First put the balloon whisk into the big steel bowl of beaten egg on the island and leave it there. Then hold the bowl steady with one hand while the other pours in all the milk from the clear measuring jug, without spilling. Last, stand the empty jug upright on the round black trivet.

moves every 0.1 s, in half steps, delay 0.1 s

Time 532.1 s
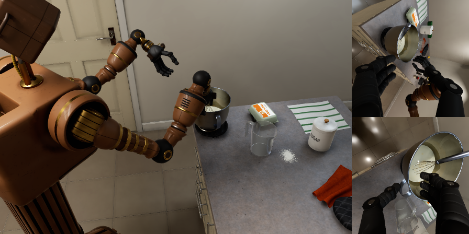C539 R528741554510593536524463590042t500469645i523529647m500529647r477528647e478736479 L489714605572556460549417473064t500542645i523460646m500460646r477460647e391716574

hold
hold
hold
hold
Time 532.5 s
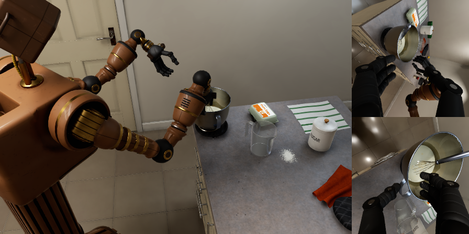C539 R528741554509593536524463590042t500469645i523529647m500529647r477528647e479736479 L489714606572556460549417473064t500542645i523460646m500460646r477460647e391716575

R500498500
hold
hold
hold
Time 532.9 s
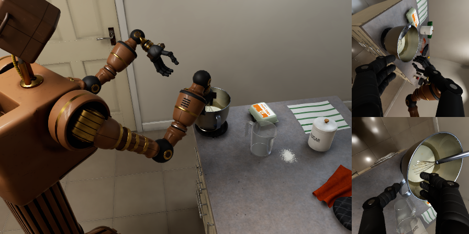C539 R529741555509593536523463590042t500469645i523529647m500529647r477528647e479736479 L489714606573556460549417473064t500542645i523460646m500460646r477460647e390716575

hold
hold
hold
hold
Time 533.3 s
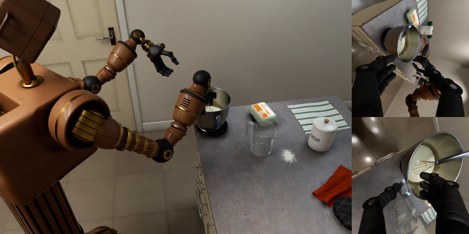C539 R528741555509593536523463590042t500469645i523529647m500529647r477528647e479736479 L489714606573556460549417473064t500542645i523460646m500460646r477460647e390716575

hold
hold
hold
hold
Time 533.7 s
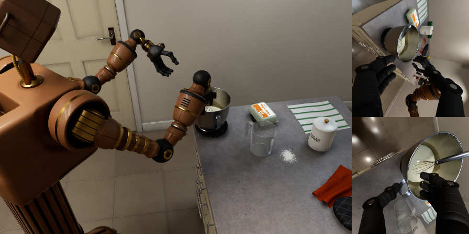C539 R529741555509593536523463590042t500469645i523529647m500529647r477528647e479736479 L489714606573556460549417473064t500542645i523460646m500460646r477460647e390716575

hold
hold
R498506498r500499500
R498514498t500506499i500497499m500497499r500496499 L498498498
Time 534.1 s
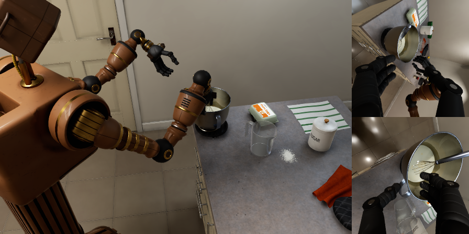C539 R528741555509593536523463590042t500469645i523529647m500529647r477528647e478736479 L489714606573556460549417473064t500542645i523460646m500460646r477460647e390716574

R498524500t500503500i500497500m500497500r500497500
R500534500t500506499m500497500r500497499 L502498498
R502542500t500512497i500493499m500493499r500493499
R502546500t500502500i500499500m500499500r500498500
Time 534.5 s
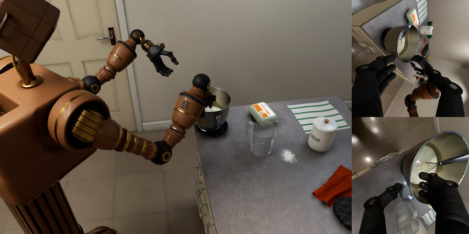C539 R528747555509593536523463590035t500473644i523526646m500526646r477525646e476739477 L489714606573556460549417473064t500542645i523460646m500460646r477460647e390716575

R500546502t500498501r500501500
R500542502
R500538502t500496501 L498500500
R499532504
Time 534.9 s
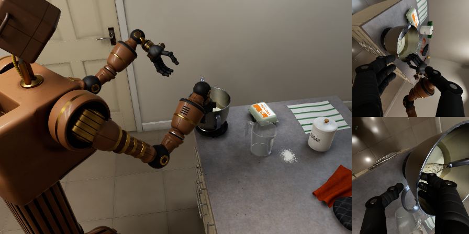C539 R529757555509593536524463590032t500474645i523525646m500525646r477525646e473742476 L489714606573556460549417473064t500542645i523460646m500460646r477460647e391716575

R499522504
R498514502
hold
hold
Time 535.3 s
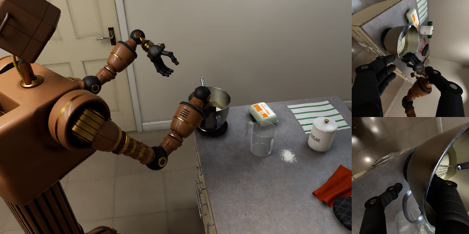C539 R529762556509593536524463590034t500473645i523525646m500525646r477525646e472743476 L489714606572556460549417473064t500542645i523460647m500460646r477460647e390716575

R500498498
hold
hold
hold
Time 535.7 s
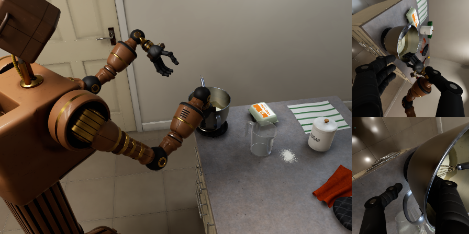C539 R529762556509593536523463590034t500473645i523525646m500525646r477525646e472743475 L489714606573556460549417473064t500542645i523460646m500460646r477460647e390716575

Rt500505500i500496500m500496500r500496500
hold
Ri500496500m500496500
Rt500505500i500496500m500496500r500496500
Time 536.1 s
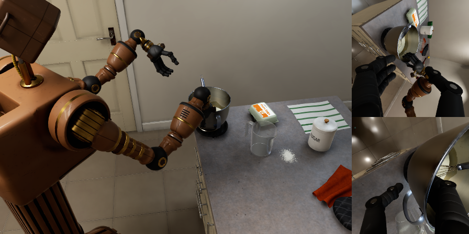C539 R529762556509593536523463590028t500477645i523522646m500522646r477522646e472743475 L489714606573556460549417473064t500542645i523460646m500460646r477460647e390716575

Rt500505500i500496500m500496500r500496500
Ri500496500m500496500r500496500
Rt500505500i500496500m500496500r500496500
Rt500505500i500496500m500496500r500496500
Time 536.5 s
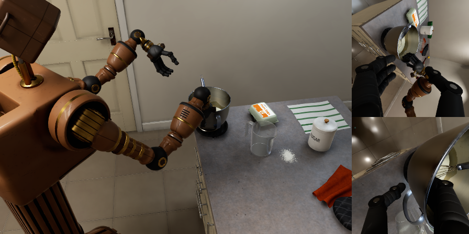C539 R529762556509593536523463590019t500481645i523518646m500518646r477518646e472743475 L489714606573556460549417473064t500542645i523460646m500460646r477460647e390716575

Ri500496500m500496500r500496500
R498498500t500505500i500496500m500496500r500496500
Rt500505500i500500501m500496500r500501500
R498498498i500500499m500496500 L498498498
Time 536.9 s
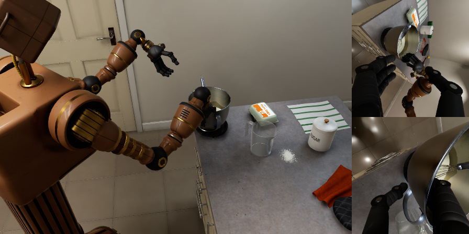C539 R529762556510593536524462590010t500486645i523516647m500514646r477516647e472743475 L489714606572556460549417473064t500542645i523460646m500460646r477460647e391716574

R498500500t500505500i500500499m500501500 L498498502
Rt500505500m500501500
hold
Rt500502499i500498500m500497500r500498500
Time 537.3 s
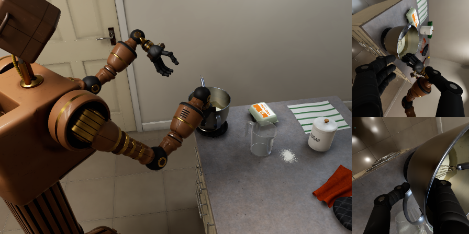C539 R529762556509593536523463590005t500491645i523516646m500514647r477517646e472743476 L489714606573556460549417473064t500542645i523460646m500460646r477460647e390716575

R500498498t500510494i500493498m500492497r500494498
Rt500518489i500488496m500488495r500489496
Rt500513493i500491497m500491496r500492497
Rt500512493m500491496r500492497
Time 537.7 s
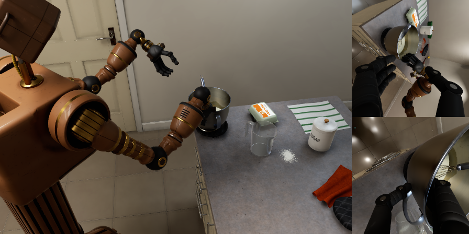C539 R529762556509593536523463590000t500496642i523514646m500511646r477514646e472743476 L489714606573556460549417473064t500542645i523460646m500460646r477460647e390716575

Rt500513492i500491496m500490496r500492497
Rt500515492i500490496m500489496r500491497
Ri500489496r500490497
hold
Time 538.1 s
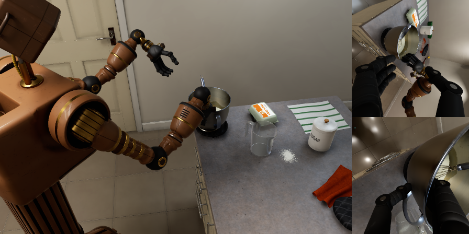C539 R529762556509593536523463590000t500496642i523514646m500511646r477514646e472743476 L489714606573556460549417473064t500542645i523460646m500460646r477460647e390716575

Rt500516491r500490496
Rt500517490m500488495
R501496496t500518490i500488495r500489496
R501494496502500498500
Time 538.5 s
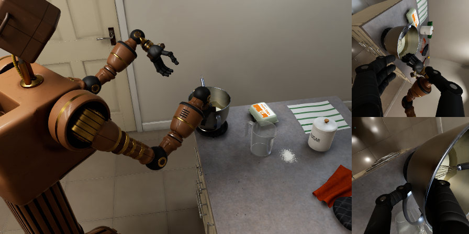C539 R529762556509593536523463590000t500496642i523514646m500510646r477513646e472743476 L489714606573556460549417473064t500542645i523460646m500460646r477460647e390716574

R499488496506500499500t500520488i500486494m500486494r500487495
R498480498510500497500t500521487m500485494
R498470498510500497500 L498498498
R497462495510500497500r500486494
